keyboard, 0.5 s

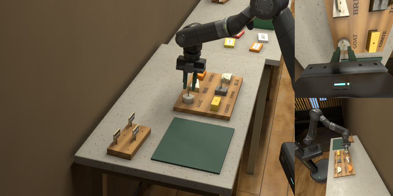R 195 899 1770, -1 100 -5, 95 0 -30, 24. Base. Camera 991, 1 48 88, 100 -3 0

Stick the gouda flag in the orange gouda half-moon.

> a29 r49 s36
